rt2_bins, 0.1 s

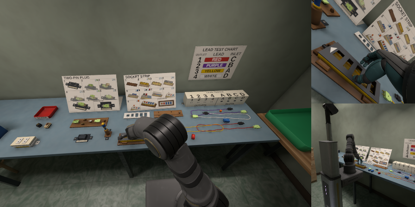R 456 256 52, 1 1 -100, 100 0 1, 40, tips 14 13 105, 18 65 106, 3 65 106. Base. Camera 23 154 723, 73 -5 -68, -7 -100 0

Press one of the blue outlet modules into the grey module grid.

0 127 128 133 128 128 128 133 128 128 128 128 128 128 128 128 128 128 128 128
